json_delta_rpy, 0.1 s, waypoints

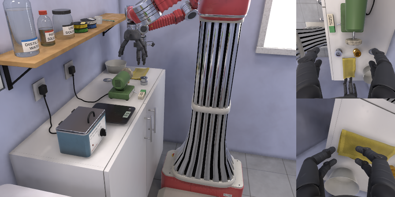R 502 -241 873, 7 -4 -100, -36 93 -7, 50, tips 18 -33 147, 18 33 147, -18 33 147, -18 -33 147. L 464 53 1009, 0 0 -100, 100 -2 0, 126, tips 18 74 147, 18 -74 147, -18 -74 147, -18 74 147. Camera 22 1452 1460, 22 -87 -45, -97 -24 0

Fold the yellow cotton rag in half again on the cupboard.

{"right": {"position": {"x": -2.2, "y": -6.2, "z": -12.4}, "rotation": {"roll": 2.3, "pitch": 3.6, "yaw": -19.1}, "grip": 0.40, "thumb": {"thumb_x": 0.0, "thumb_y": 0.9, "thumb_z": -0.1}, "index": {"index_x": 0.0, "index_y": 0.2, "index_z": 0.0}, "middle": {"middle_x": 0.0, "middle_y": 0.2, "middle_z": 0.0}, "ring": {"ring_x": 0.0, "ring_y": -0.7, "ring_z": -0.1}}, "left": {"position": {"x": -0.1, "y": 0.1, "z": 0.3}}}
